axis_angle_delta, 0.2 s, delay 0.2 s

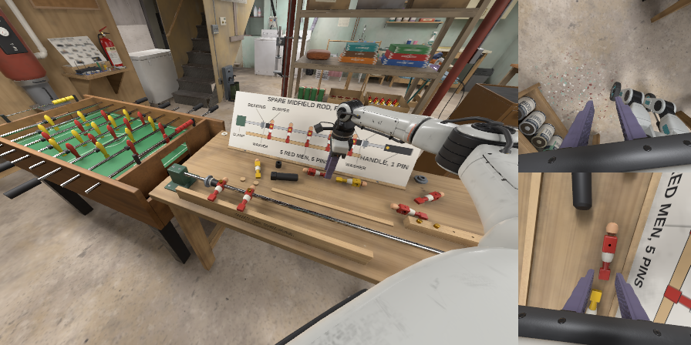R 512 -524 870, 0 0 -100, 76 -65 0, 42. L 239 418 965, -12 -5 -99, 47 -88 -1, 42. Base. Head -25 42. Camera 146 -35 1349, 67 -31 -67, -42 -91 0

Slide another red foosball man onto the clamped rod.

right position: 0.0 0.0 -0.9; rotation: -0.24 -0.97 -0.08 0.1; gripper: 0.2
left position: 0.0 0.0 0.0
base: 0.0 0.0 0.0
